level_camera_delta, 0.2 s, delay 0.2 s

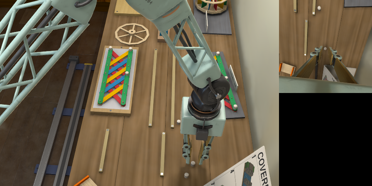R 173 1028 686, 0 100 0, 100 0 -9, 27. Camera 1079, 0 73 69, 100 0 0

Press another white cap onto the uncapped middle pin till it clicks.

R499517500500500500500
